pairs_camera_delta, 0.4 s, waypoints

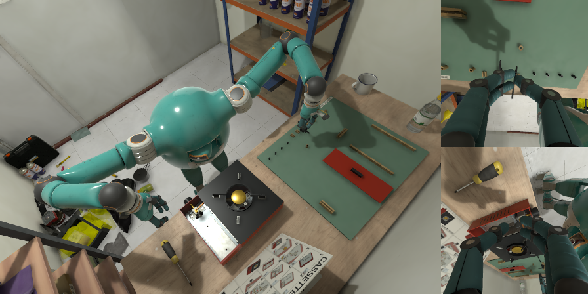R -200 236 806, 38 44 81, -32 -76 56, 17, tips 0 -18 145, 12 17 147, -12 16 146. L 380 -96 1020, 15 52 84, -75 61 -24, 0, tips 0 8 145, 12 -6 147, -12 -8 146. Base. Camera 972, -13 -54 -83

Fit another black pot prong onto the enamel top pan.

R: position x=+0 y=+0 z=+0 grip=+1 thumb thumb_x=+0 thumb_y=+0 thumb_z=+0 index index_x=+0 index_y=+1 index_z=+0 middle middle_x=+0 middle_y=+1 middle_z=+0 | L: position x=-96 y=+80 z=-84 rotation rx=+1.9 ry=+7.1 rz=+9.0 grip=+1 thumb thumb_x=+0 thumb_y=-14 thumb_z=-7 index index_x=+0 index_y=+12 index_z=-6 middle middle_x=+0 middle_y=+11 middle_z=-5 | base forward=+0 left=+0 turn_left=+0.0
